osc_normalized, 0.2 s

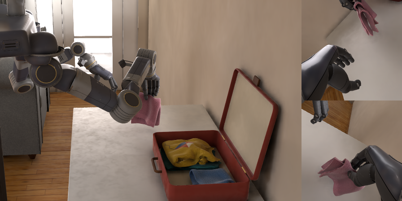R 554 74 157, 0 0 -100, 50 87 0, 3, tips 13 42 122, 18 61 125, 3 60 126, -13 56 123, -27 56 110. L 427 265 123, 0 0 -100, -92 40 0, 50, tips 14 -15 124, 21 -79 125, 4 -80 125, -13 -79 121, -28 -82 109. Base. Camera -180 -1695 858, 37 86 -35, 92 -39 2

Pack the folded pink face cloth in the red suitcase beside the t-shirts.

[-0.078, -0.053, 0.021, 0.001, -0.002, -0.162, 1.00, -0.001, 0.006, -0.004, 0.000, 0.000, 0.000, 0.000, 0.000, 0.000, -0.002, -0.006, 0.003, 0.003, -0.006, 0.000, 0.000, 0.000, 0.000, 0.000, 0.000, 0.000, -0.04, 0.000, 0.000, 0.000, 0.000, 0.000, 0.000, 0.000, 0.000, 0.000, 0.000, 0.000, 0.000, 0.000, 0.000, 0.000, 0.000, 0.000, 0.000]
